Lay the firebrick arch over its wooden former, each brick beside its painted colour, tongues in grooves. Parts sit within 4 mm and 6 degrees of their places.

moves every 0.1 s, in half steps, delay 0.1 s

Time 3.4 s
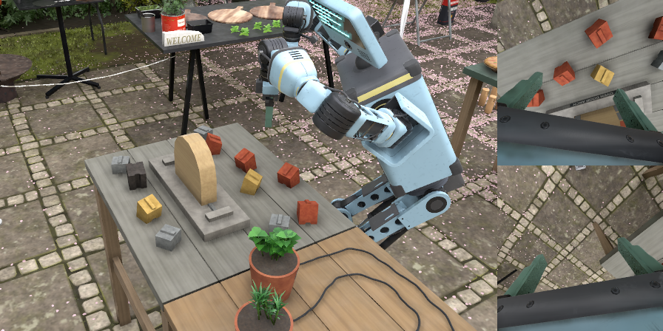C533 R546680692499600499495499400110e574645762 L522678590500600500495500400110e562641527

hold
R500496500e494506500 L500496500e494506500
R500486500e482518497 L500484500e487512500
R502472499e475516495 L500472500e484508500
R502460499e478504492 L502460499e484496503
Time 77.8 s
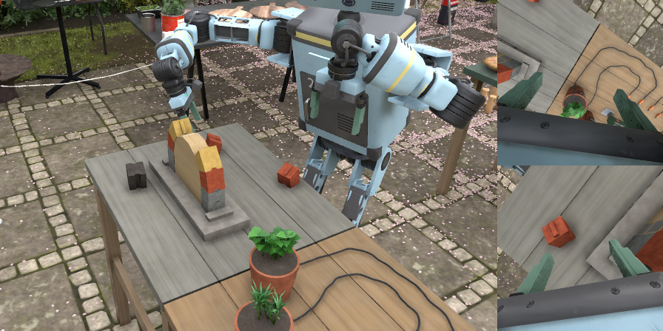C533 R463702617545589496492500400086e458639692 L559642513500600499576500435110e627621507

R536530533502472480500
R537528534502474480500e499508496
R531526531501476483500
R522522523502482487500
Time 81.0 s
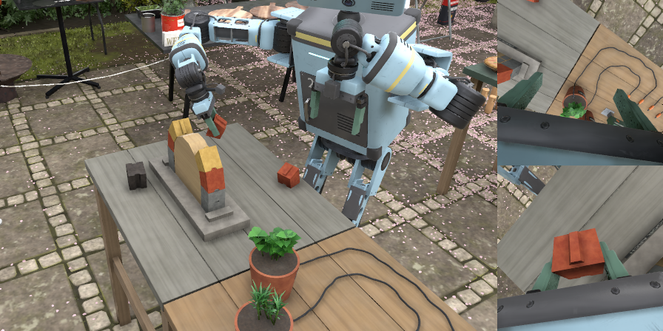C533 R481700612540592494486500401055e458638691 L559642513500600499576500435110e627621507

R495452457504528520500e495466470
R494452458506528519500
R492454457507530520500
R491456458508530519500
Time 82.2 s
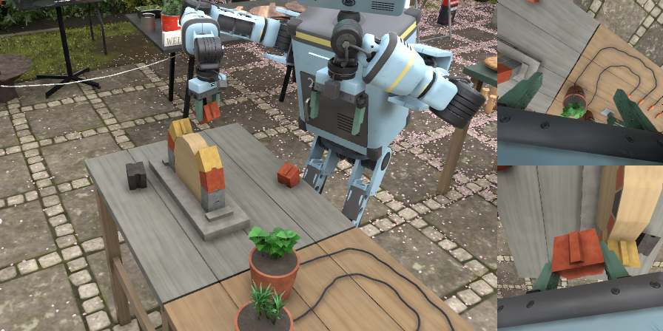C533 R473673582496600505427500431055e461616654 L559642513500600499576499435110e627621507

R454486458514528514500e523488431
R445496466513526512500e521496441
R448504479511520509500e515502456
R460504487508512506500e511504470
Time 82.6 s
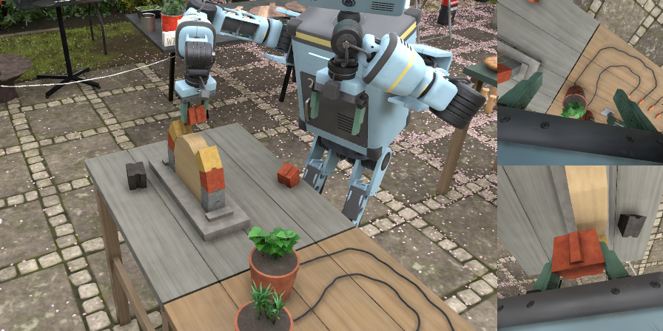C533 R462672574489598517415500447055e465614641 L559642513500600499576499435110e627621507

R479502494504506505500
hold
R500498500500500500500
hold
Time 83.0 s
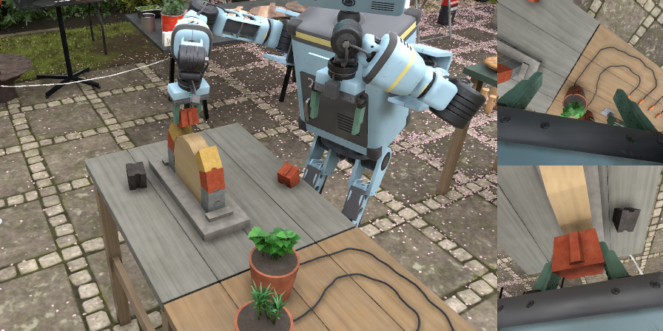C533 R459672573488597519414500449055e466615639 L559642513500600499576500435110e627621507

R500498500
R500500500
R498510501
R497522500
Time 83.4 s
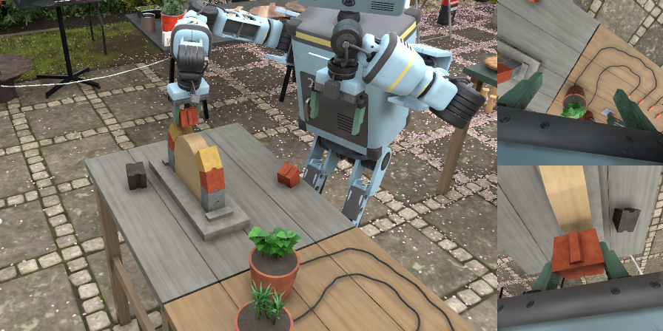C533 R459673573488597519414500449055e466615639 L559642513500600499576500435110e627621507

R497526500
R499524498499498498500
R500518500
R501514502
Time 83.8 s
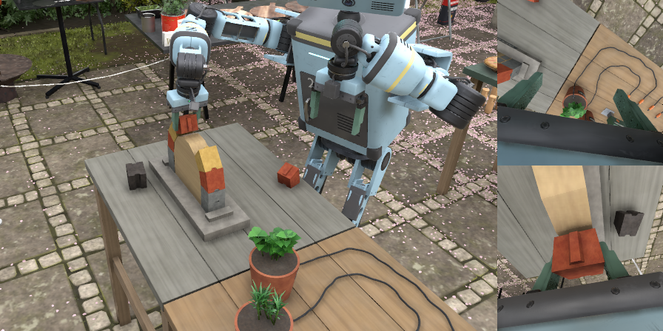C533 R459678573489598519414500448055e465618639 L559642513500600499576500435110e627621507

R500510500
R500506500
hold
hold
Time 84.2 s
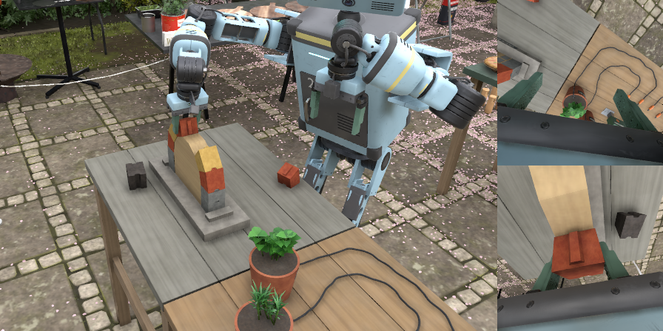C533 R459680573489598519414500448055e465619639 L559642513500600499576500435110e627621507

R500500500500500500513
hold
hold
hold
R502496499500500500518
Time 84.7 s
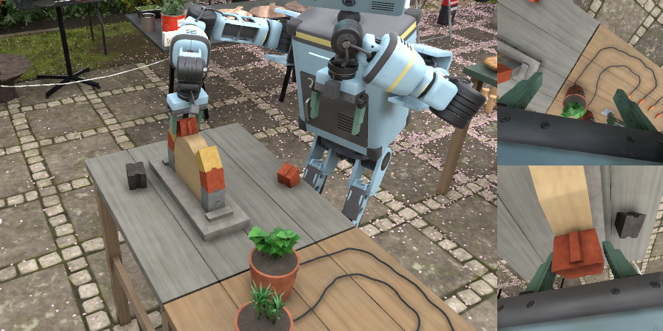C533 R459680573489598519414500448068e465619639 L559642513500600499576500435110e627621507

R502476496
R504450489500502500500
R512432480497510500500
R522428471493518498500
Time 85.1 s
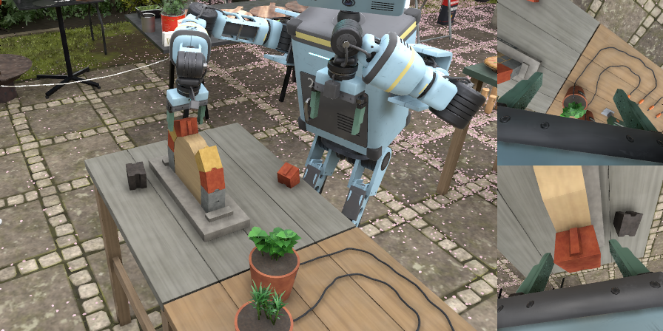C533 R459673571489598518414500450086e467615637 L559642513500600499576499435110e627621507

R542446472493522498500
R564472480492524496500e514476488
R583500490490528495500
R595520501489532496500
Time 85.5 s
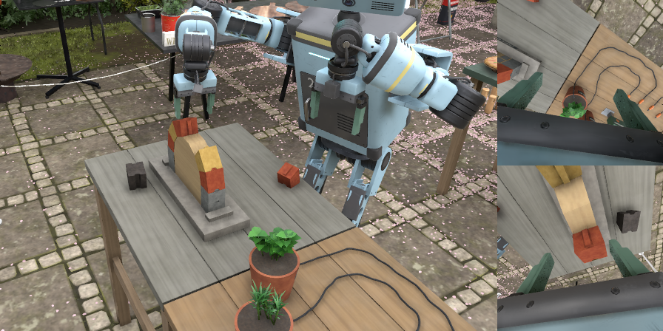C533 R471663566494599514406499466086e470610635 L559642513500600499576500435110e627621507

R596532508487534498500
R591538509487534498500
R586542511487536498500
R583546514487536498500
